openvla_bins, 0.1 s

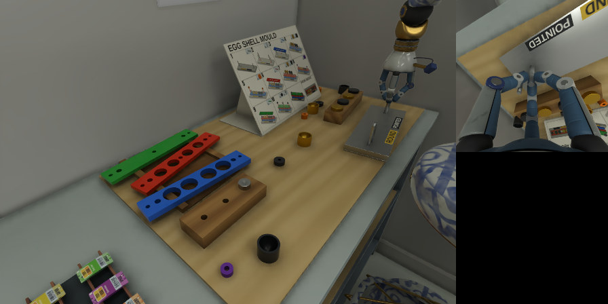R 533 -179 839, 7 83 55, -99 -1 14, 10, tips 0 -15 147, 11 6 147, -10 6 146. Base. Camera 425, -5 -83 -55

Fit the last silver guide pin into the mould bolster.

128 122 124 128 128 128 22 128 127 127 129 128 127 126 128 128 128 128 128
